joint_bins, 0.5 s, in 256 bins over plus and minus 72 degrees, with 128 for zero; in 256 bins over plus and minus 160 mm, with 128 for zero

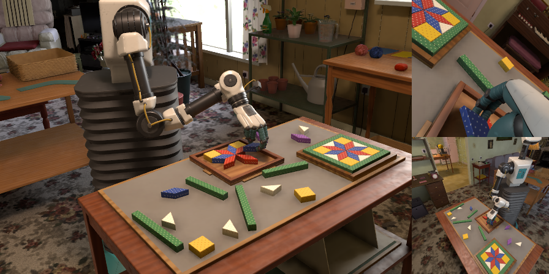R joints 4 16 114 -16 -96 58, 407 -385 69, 1 0 -100, 50 -87 0, 27, tips 15 26 124, 24 67 125, 6 68 125, -10 42 56, -22 42 51. Torso joints 321. Base. Camera 158 -1607 656, 6 91 -41, 99 -9 -5

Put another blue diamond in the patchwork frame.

127 126 124 126 133 130 32 128 128 128 128 128 128 128 128 128 128 128 128 128 128 128 128 128 128 128
